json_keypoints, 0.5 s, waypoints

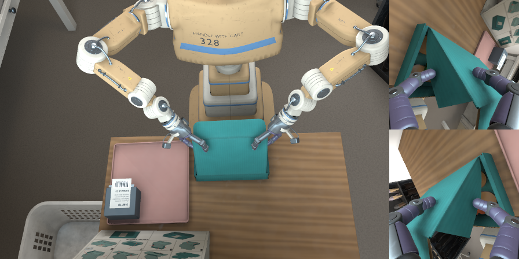R 479 -111 918, 32 54 -78, -43 -65 -63, 59, tips 0 -38 137, 0 38 137. L 477 105 919, 33 -54 -78, 43 -65 63, 59, tips 0 38 137, 0 -38 137. Base. Camera 978 15 2155, -42 -11 -90, -1 99 -11
{"right": {"points": [440.1, -175.4, 1011.5, 496.0, -85.0, 943.2, 462.2, -136.2, 893.5], "thumb": [0.0, -37.6, 136.9], "index": [0.0, 38.0, 137.4]}, "left": {"points": [437.6, 170.0, 1012.0, 494.3, 80.0, 943.8, 460.3, 131.0, 894.0], "thumb": [0.0, 37.5, 136.5], "index": [0.0, -38.0, 137.4]}, "base": [0.0, 0.0, 0.000]}

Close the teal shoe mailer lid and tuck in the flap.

{"right": {"points": [406.1, -165.0, 962.6, 456.9, -80.0, 884.7, 428.1, -136.7, 841.8], "thumb": [0.0, -37.1, 136.7], "index": [0.0, 36.5, 137.1]}, "left": {"points": [403.4, 159.8, 962.9, 454.6, 74.9, 885.3, 425.2, 131.2, 842.2], "thumb": [0.0, 36.5, 136.6], "index": [0.0, -36.2, 137.5]}}
